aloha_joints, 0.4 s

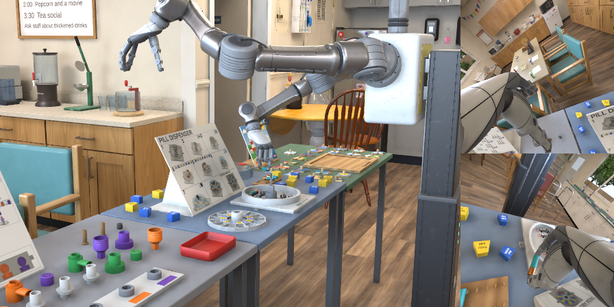R joints 67 40 -93 59 -53 77 57, 582 -157 99, 0 -2 -100, -79 61 -2, 29, tips 13 18 134, 17 79 136, 7 48 68, -11 46 60. L joints 73 59 -40 84 59 -89 43, 780 378 510, 0 0 -100, -98 -17 0, 104, tips 9 10 133, 25 -112 135, 6 -113 135, -11 -113 131. Torso joints 822. Base. Camera -313 1921 600, 44 -88 -20, -89 -45 0
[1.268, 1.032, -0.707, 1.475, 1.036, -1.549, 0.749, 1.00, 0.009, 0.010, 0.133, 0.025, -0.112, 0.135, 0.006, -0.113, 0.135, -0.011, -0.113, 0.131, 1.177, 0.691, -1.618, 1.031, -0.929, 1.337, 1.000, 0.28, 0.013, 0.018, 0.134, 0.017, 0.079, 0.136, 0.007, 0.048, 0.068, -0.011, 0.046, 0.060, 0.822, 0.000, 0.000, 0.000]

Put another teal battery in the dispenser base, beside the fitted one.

[1.268, 1.032, -0.707, 1.473, 1.035, -1.548, 0.748, 1.00, 0.009, 0.010, 0.133, 0.025, -0.112, 0.135, 0.006, -0.113, 0.135, -0.011, -0.113, 0.131, 1.172, 0.742, -1.657, 1.433, -1.008, 0.662, 1.874, 0.14, 0.014, 0.036, 0.131, 0.018, 0.061, 0.132, 0.007, 0.048, 0.068, -0.011, 0.047, 0.060, 0.822, 0.000, 0.000, 0.000]
